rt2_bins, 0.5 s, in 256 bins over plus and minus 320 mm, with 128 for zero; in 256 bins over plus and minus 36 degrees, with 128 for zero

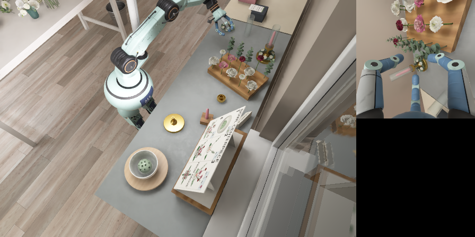R 385 589 247, 75 -24 -62, -36 64 -68, 58, tips 0 -37 147, 32 19 147, -32 19 147. Base. Camera 760 -616 1236, -30 40 -87, 87 49 -7

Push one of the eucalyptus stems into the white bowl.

0 128 130 126 128 128 128 151 128 128 128 128 128 128 128 128 128 128 128 128
